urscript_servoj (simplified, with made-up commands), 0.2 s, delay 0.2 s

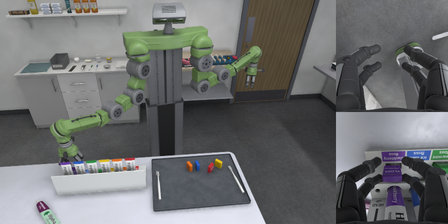R joints 55 21 49 35 50 -135 -83, 390 -634 81, -1 0 -100, 19 98 0, 35, tips 19 -26 146, 18 25 146, -18 26 146, -18 -26 146. L joints 102 1 93 21 66 -154 113, -15 646 188, 0 0 -100, 86 -51 0, 40, tips 18 28 147, 18 -28 147, -18 -28 146, -18 28 147. Torso joints 777. Base. Camera 1390 -365 1005, -81 21 -55, 26 97 -1
right: servoj([0.9522, 0.3740, 0.8575, 0.6183, 0.8772, -2.3593, -1.4523])
right: rq_move(184)
right: set_thumb([0.019, -0.026, 0.146])
right: set_index([0.018, 0.025, 0.146])
right: set_middle([-0.018, 0.026, 0.146])
right: set_ring([-0.018, -0.026, 0.146])
left: servoj([1.7824, 0.0194, 1.6191, 0.3699, 1.1447, -2.6919, 1.9713])
left: rq_move(175)
left: set_thumb([0.018, 0.028, 0.147])
left: set_index([0.018, -0.028, 0.147])
left: set_middle([-0.018, -0.028, 0.146])
left: set_ring([-0.018, 0.028, 0.147])
set_torso([0.777])
set_base([0.000, 0.000, 0.0000])

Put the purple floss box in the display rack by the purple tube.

right: servoj([0.9493, 0.3675, 0.8588, 0.6262, 0.8739, -2.3521, -1.4538])
right: rq_move(183)
right: set_index([0.018, 0.026, 0.146])
right: set_middle([-0.018, 0.021, 0.145])
right: set_ring([-0.018, -0.020, 0.145])
left: servoj([1.7821, 0.0174, 1.6204, 0.3713, 1.1443, -2.6917, 1.9713])
left: rq_move(174)
left: set_thumb([0.018, 0.028, 0.146])
left: set_ring([-0.018, 0.028, 0.146])
